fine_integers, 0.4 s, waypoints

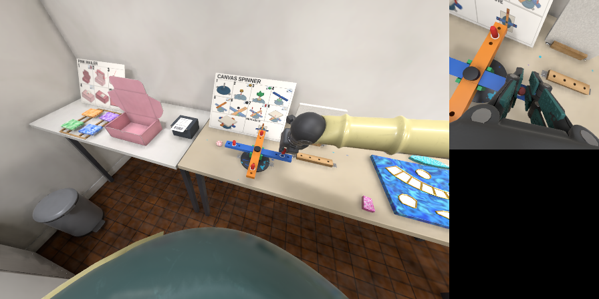R 636 79 123, 52 19 -83, 34 -94 0, 15. Base. Camera 117 44 575, 58 38 -72, 55 -84 0
63610,7893,12318,-28674,-5053,-8653,1477,0,0,0

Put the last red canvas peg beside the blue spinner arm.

63672,7927,10658,-28665,-5023,-8661,0,-8,1,-1
